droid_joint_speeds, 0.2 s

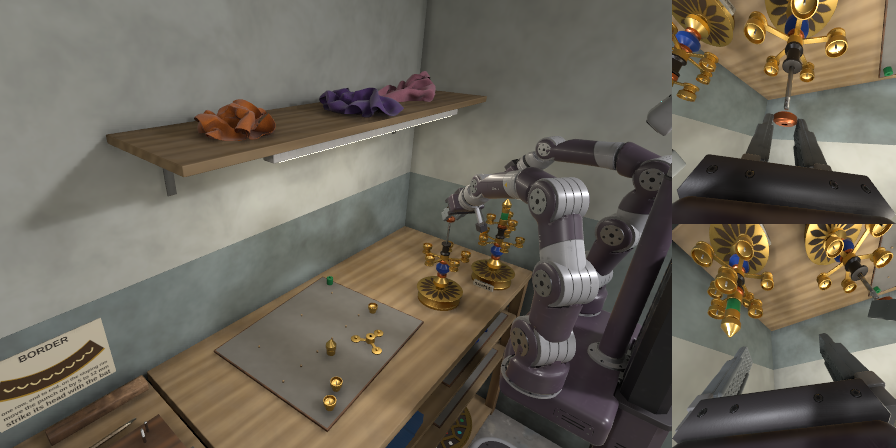R joints 15 -18 -8 122 1 46 -1, 372 -271 379, 59 -15 -79, 25 97 0, 94. L joints -38 -4 20 96 -1 23 1, 446 -109 322, 57 -43 -70, 61 79 1, 31. Torso joints 599. Base. Camera -61 1011 843, 60 -67 -43, -74 -67 2

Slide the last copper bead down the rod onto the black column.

[0.00, 0.00, 0.00, 0.00, 0.00, 0.00, 0.00, 0.00, 0.00, 0.01, 0.04, 0.03, -0.01, -0.08, 0.01, 1.00, 0.000, 0.000, 0.000, 0.00]
